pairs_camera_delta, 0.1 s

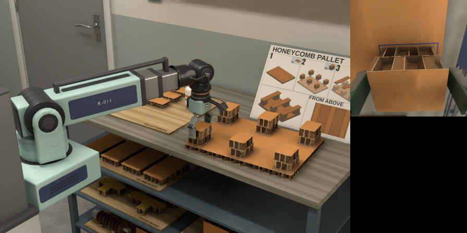R 88 56 1783, 2 91 41, -57 35 -75, 92. Camera 843, -2 -91 -41

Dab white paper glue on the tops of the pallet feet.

position x=-1 y=-36 z=-12 rotation rx=+2.5 ry=+0.9 rz=+4.0
